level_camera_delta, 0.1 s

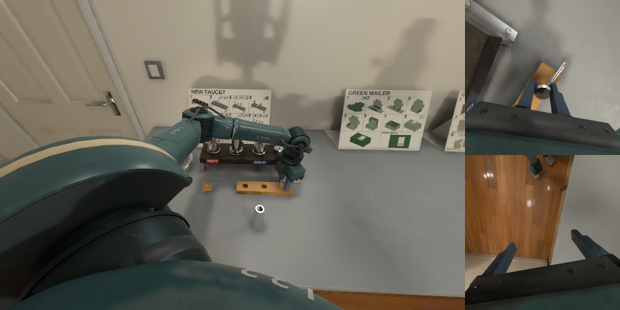R 494 139 -47, 0 100 1, -31 -1 95, 110. L 200 488 409, 1 100 0, 31 -1 -95, 29. Base. Head 47 40. Camera 533, 0 64 76, 100 0 0

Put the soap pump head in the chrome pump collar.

L500494500500500500492 B500500500 E499500
